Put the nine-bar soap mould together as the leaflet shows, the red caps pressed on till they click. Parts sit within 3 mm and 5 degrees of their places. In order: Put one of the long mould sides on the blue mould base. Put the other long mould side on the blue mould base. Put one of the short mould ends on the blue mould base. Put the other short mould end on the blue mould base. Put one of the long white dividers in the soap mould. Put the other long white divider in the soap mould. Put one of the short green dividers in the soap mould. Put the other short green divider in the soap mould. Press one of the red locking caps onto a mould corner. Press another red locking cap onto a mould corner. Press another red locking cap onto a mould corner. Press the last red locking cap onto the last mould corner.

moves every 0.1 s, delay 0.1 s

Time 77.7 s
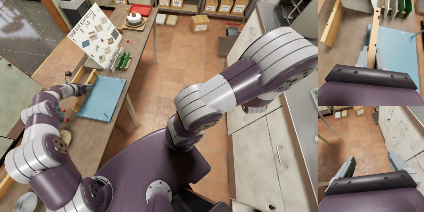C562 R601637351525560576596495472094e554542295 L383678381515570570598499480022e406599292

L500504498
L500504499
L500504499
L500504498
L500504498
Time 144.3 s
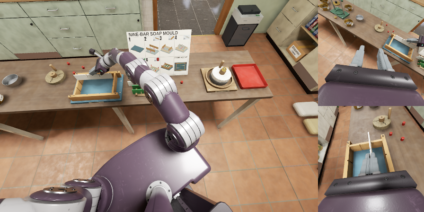C562 R392660393417555494492500600003e479602346 L348598283460557572587500548039e434536234

R501500499
R501501500
R500502500
R501502500
R501503500499501500500
R501504500
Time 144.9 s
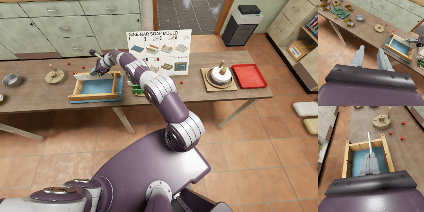C562 R392661394417555494492500600003e479603346 L348598283460557572587500548039e434536234

R501504499
R501504499
R501505499
R501505499
R502504500
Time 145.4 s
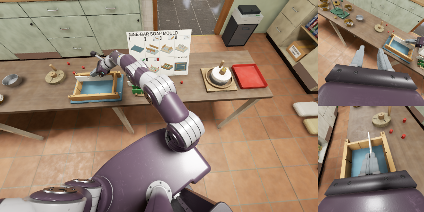C562 R391664393417555494493501600003e479606346 L348598283460557572587500548039e434536234

R502504500
R501505499
R501505499
R501504499
R501504500
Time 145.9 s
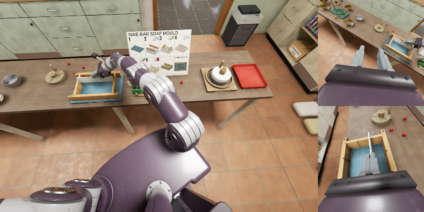C562 R392667394417555494493501600003e479608346 L348598283460557572587500548039e434536234

R501505499
R502505499
R502504499
R501504500
R501504500
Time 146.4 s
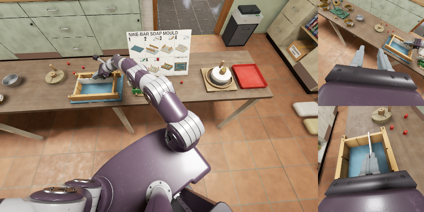C562 R392670394417555494493501600003e479611347 L348598283460557572587500548039e434536234

R501504499
R501505499
R501505499
R502504499
R502504500
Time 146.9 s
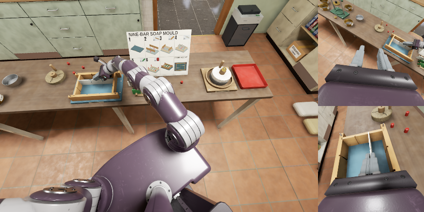C562 R392673394417555494493501600003e479614347 L348598283460557572587500548039e434536234

R501505500
R501504499
R501503499
R501499499
hold
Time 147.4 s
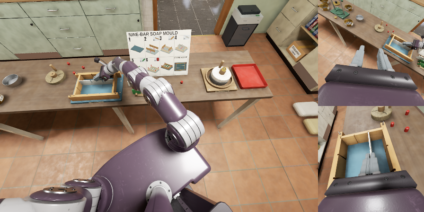C562 R391675394417555494493500600003e478616347 L348598283460557572587500548039e434536235

hold
hold
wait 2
R501499499500500500510
hold
hold
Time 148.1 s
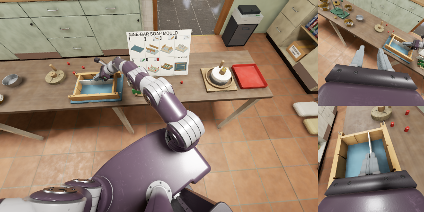C562 R392675394417555494493501600013e479615347 L348598283460557572587500548039e434536234

hold
R501496500
R501486499
R505476499
R517469499
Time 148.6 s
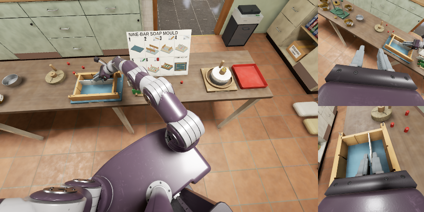C562 R392672394417555494493501600013e479613347 L348598283460557572587500548039e434536234

R531468500500499500503
R546481499500499500500
R557495500
R560502500
R561503500
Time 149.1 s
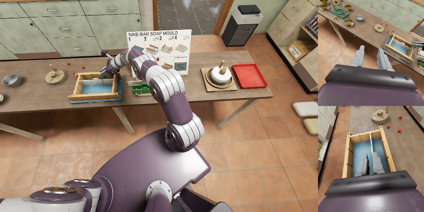C562 R410661394417555494493500600016e489595346 L348598283460557572588500548039e434536234

R562504499500499499500
R562503499500499499503
R560503499
R560503499
R561504500
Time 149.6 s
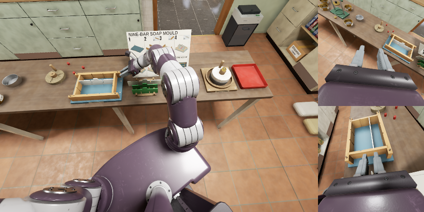C562 R442663394417555495493500600019e507588346 L348598283460557572588500548039e434536234

R561503500
R559503499
R554503499
R540503499
R527502499
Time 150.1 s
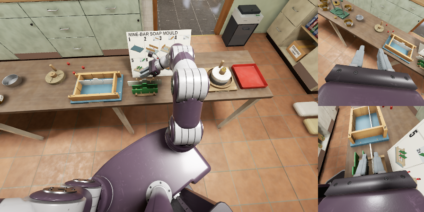C562 R471664394417555494493500600019e523586347 L348598283460557572588500548039e433536234

R514501499
hold
R501499499
hold
hold
hold
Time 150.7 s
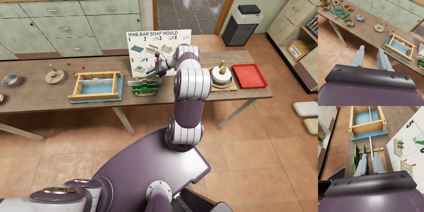C562 R481665394417555494492500600019e527587347 L348598283460557572587500548039e433536234

hold
R500499498
R499499498
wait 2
R500500499
R495503499
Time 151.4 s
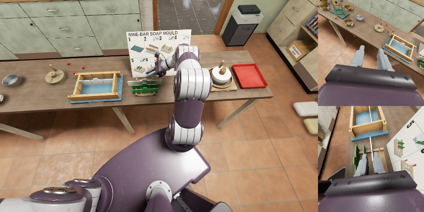C562 R480665394417555494492500600019e527587347 L348598283460557572587500548039e433536234

R490507499
R488512498
R489514498500500499500
R494513499
R497512499500500500500
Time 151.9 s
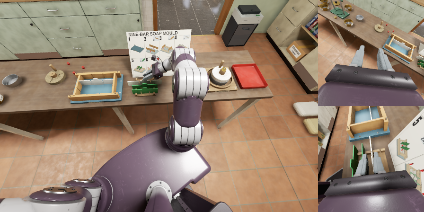C562 R475670394417556493492501600019e524590348 L348598283460557572587500548039e434536234

R499511499
R500509500
R501506500
R501502499
hold
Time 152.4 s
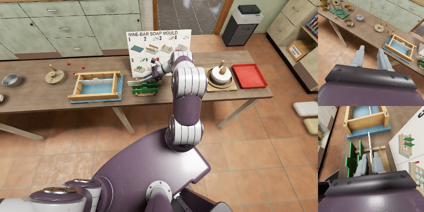C562 R475676394417556493492501600019e524595350 L348598283460557572587500548039e434536234

hold
hold
R500500499500500500481
hold
hold
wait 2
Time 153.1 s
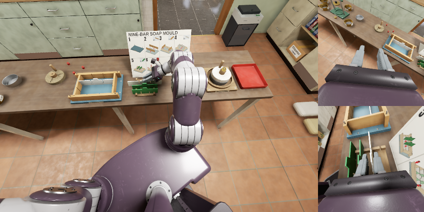C562 R475677394417556493492501600019e524595350 L348598283460557572587500548039e434536234

hold
hold
hold
R500493499
R500482499
R501470499
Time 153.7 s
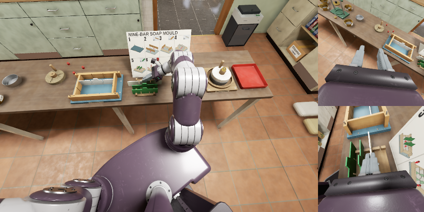C562 R475676394417556493492501600003e524594349 L348598283460557572587500548039e433536234

R501458499
R500458498
R500467498
R500479499
hold
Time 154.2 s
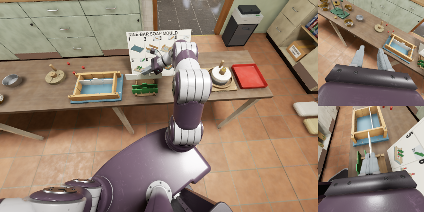C562 R475659394417556494493500600003e524581345 L348598283460557572587500548039e434536234

hold
hold
hold
R489498497
R474497494
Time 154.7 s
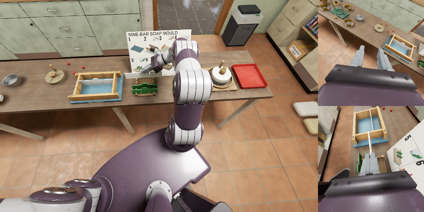C562 R475656394417556493492501600003e524580344 L348598283460557572587500548039e434536234

R458496491
R447495490
R442494489
R440494488501500501500
R439494488
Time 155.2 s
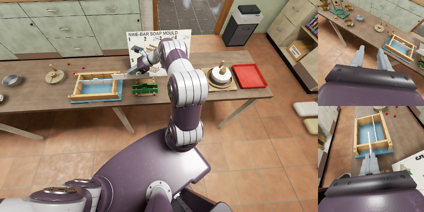C562 R455654390418556493492501600003e512578342 L348598283460557572587500549039e434536234

R440494488
R439494488
R438495488
R439494488501501501500
R441495489
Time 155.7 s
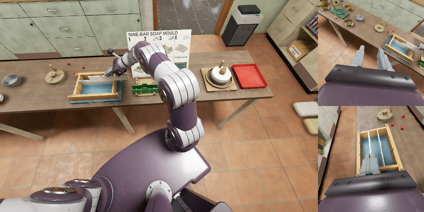C562 R421652384418556493491500600003e494580339 L348598283460557572587500549039e434536234

R449503490
R460512492
R476517495
R491518498
R499512500
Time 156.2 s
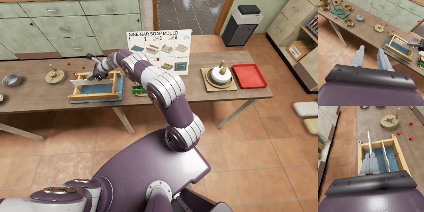C562 R394656379417556493492500600003e481589338 L348598283460557572587500549039e434536234

R501504500500500501500
hold
hold
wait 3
R502499500
hold
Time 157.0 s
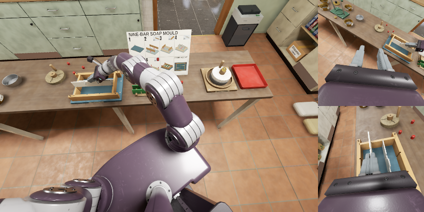C562 R393660379417555494492500600003e480592338 L348598283460557572587500548039e434536234

R502499500
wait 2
R501499500
R500501500500501500500
R500503501499501499500
R500504500
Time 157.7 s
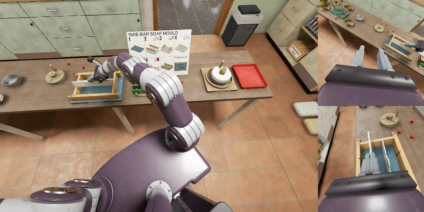C562 R393660379417555494493500600003e480592338 L348598283460557572587500548039e434536234

R501504500
R501505500
R502505499
R502504499
R501504500
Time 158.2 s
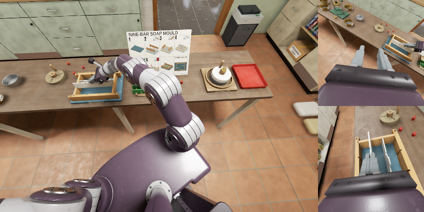C562 R393664379417556494493501600003e479594339 L348598283460557572587500548039e434536234

R501505500
R501505499
R501504499
R501504499
R501504500
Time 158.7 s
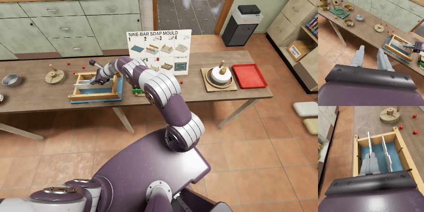C562 R393666379417556494493501600003e479597339 L348598283460557572587500548039e434536234

R501505500
R502505500
R502504499
R501504499
R501504499
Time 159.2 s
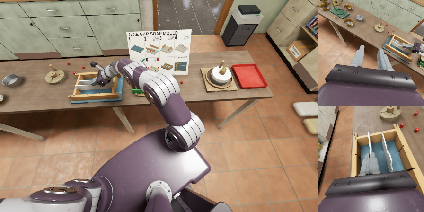C562 R393670379417556494493501600003e479599339 L348598283460557572587500548039e434536234

R501504500
R501505500
R501505500
R501504499
R502504499
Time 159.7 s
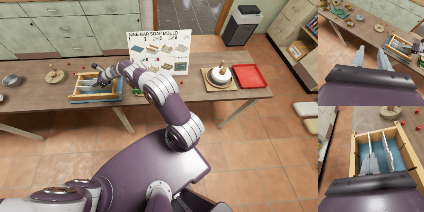C562 R393673379417556494493501600003e479602340 L348598283460557572587500548039e434536234

R502504499e501507499
R501505500
R501504500
hold
R501499499
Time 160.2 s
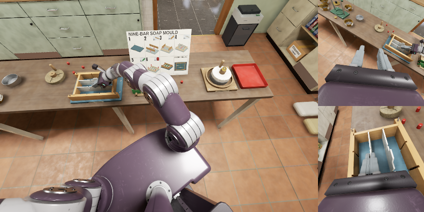C562 R393674380417556494493500600003e479603340 L348597283460557572587500548039e434536234

hold
hold
R501499500
hold
hold
R501499499500500500510
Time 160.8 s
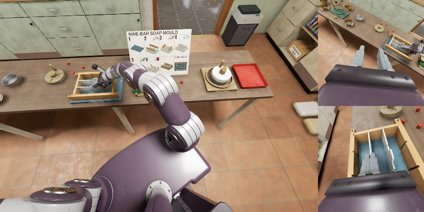C562 R393674379417556494493501600003e479603340 L348597283460557572587500548039e434536234

hold
hold
hold
R501495500
R501484500
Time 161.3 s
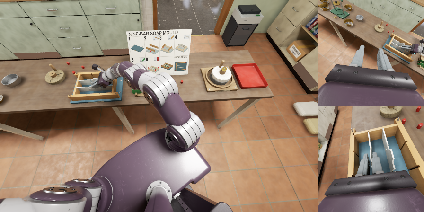C562 R393674379417556494493501600013e479603340 L348597283460557572587500548039e434536234

R506474500
R519467500
R534472501500500500503
R548485502
R557497503
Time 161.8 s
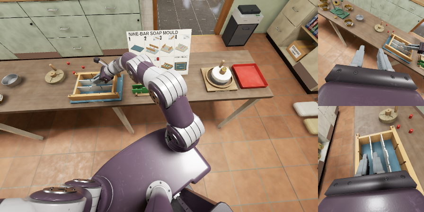C562 R400662380417556495494500600016e484591338 L348597283460557572588500548039e434536234

R560502504
R560503503
R560503503
R561503503500499500503
R562504503
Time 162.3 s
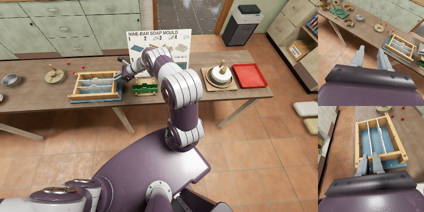C562 R435662382417555495494500600016e501583339 L348597283460557572588500548039e434536234

R560504502
R561503502
R559502503
R558503503
R552503501
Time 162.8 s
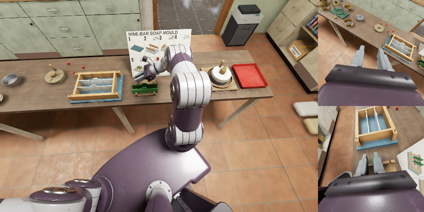C562 R464663384417555495493500600019e518581340 L348597283460557572588500548039e434536234

R538502500
R523501500
R510501500
R504500500
hold
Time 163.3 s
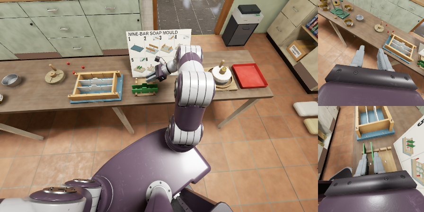C562 R481664385417555494493500600019e527582341 L348597283460557572587500548039e434536234

R501499499501500500500
hold
hold
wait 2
R500500499
R499500499
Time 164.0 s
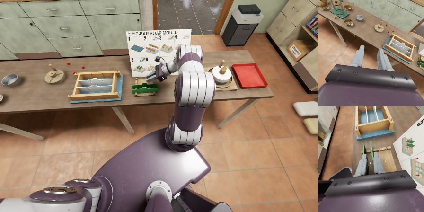C562 R481664385417555494493499600019e527582341 L348597283460557572587500548039e434536234

hold
hold
hold
R495503499499500500500
R490508499
R488513499499500499500
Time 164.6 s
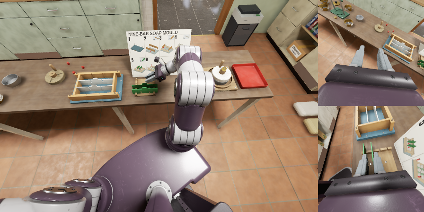C562 R479666385417555494493501600019e527583342 L348597283460557572587500548039e434536234

R489515499
R493514499499500500500
R497512499
R499511499
R500510500
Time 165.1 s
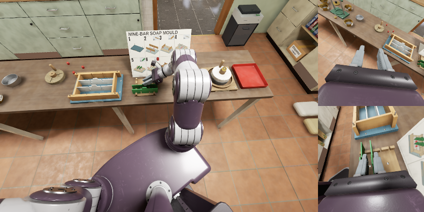C562 R475673385417555492492502600019e524588344 L348597283460557572587500548039e434536234

R501506500
R501502499
hold
hold
R500499499501500500481
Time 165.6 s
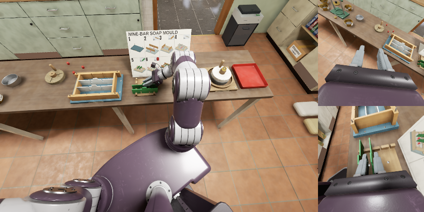C562 R475676385417556493493502600019e524591345 L348597283460557572587500548039e434536234

hold
R500499499500500500500
hold
R501497499
R501488499
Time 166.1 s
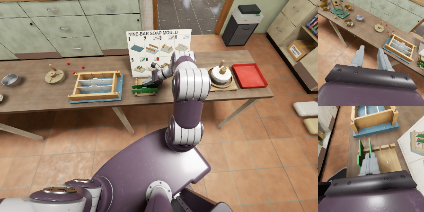C562 R475676385417556493493501600003e524591345 L348597283460557572587500548039e434536234

R500477499
R500464499
R500456499
R500462498
R500472499
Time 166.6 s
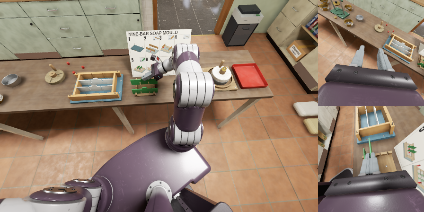C562 R475660385417556494493501600003e524580341 L348597283460557572587500548039e434536234

R500485500
hold
hold
hold
R491498500500505500500
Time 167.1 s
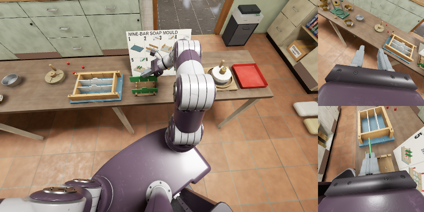C562 R475655385417556493493502600003e524575339 L348597283460557572587500548039e434536234

R481497501500511500500
R469496501501518501500
R461496502501524501500e480490472
R459496503500528499500e477491467
R461496502500528498500
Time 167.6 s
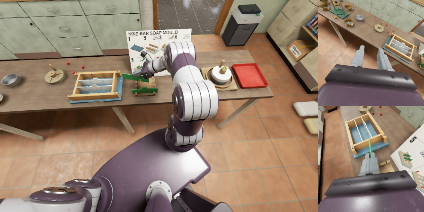C562 R462654386418555514517501598003e517572331 L348597283460557572587500549039e434536234

R464497501498527494500
R468499500495526490500
R466499500493525490500
R461497500493525491500
R454496500496526496500
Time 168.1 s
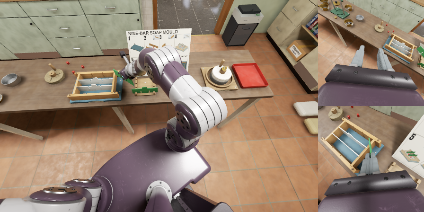C562 R440653388444568547565501576003e504567319 L348596283460557572587500549039e434535235

R450495499501526501500
R453494498507526504500
R459493499511525506500e466537490
R460492501512526506500e452524498
R461494501511525504500e447526501 Le500500500
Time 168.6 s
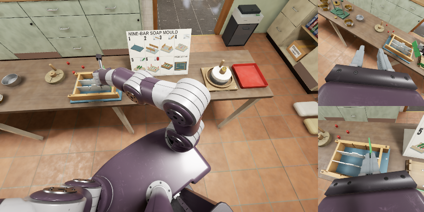C562 R416652388471562573593499537003e487584312 L348597283460557572587501549039e434536235

R468504499507522502500e450528502
R478513498503516501500e459524504
R488519498501509500500e473519504
R495518498e488513502
R500511499e496507501
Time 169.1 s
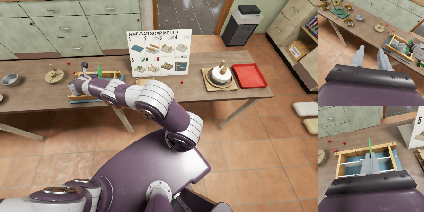C562 R404656388494556583600499508003e465597313 L348597283460557572587500549039e435535234

R501503500e499502501
R501500500e500500501
Re500501500
hold
hold
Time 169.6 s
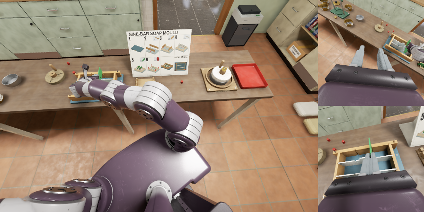C562 R403660388494555583600499508003e463598314 L348597283460557572587500548039e434536234

hold
hold
hold
R502499500
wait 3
R502499500
R502500501500500501500
R502502502
R502504501
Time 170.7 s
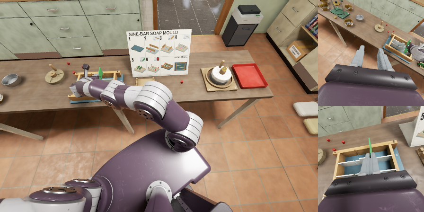C562 R403660388494555583600499508003e464598314 L348597283460557572587500548039e434535234

R502504500
R501504499
R501504500
R501504500
R502505500
